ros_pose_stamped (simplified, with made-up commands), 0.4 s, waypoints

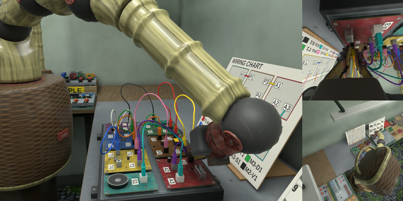R 667 -126 878, -35 76 -56, -92 -40 3, 11. Base. Camera 711 -701 1160, -25 93 -26, 96 26 1
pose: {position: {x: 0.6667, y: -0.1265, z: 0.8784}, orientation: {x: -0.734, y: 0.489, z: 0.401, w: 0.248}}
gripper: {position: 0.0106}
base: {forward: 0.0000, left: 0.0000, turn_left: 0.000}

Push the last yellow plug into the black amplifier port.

pose: {position: {x: 0.6663, y: -0.1261, z: 0.8664}, orientation: {x: -0.734, y: 0.490, z: 0.400, w: 0.247}}
gripper: {position: 0.0073}
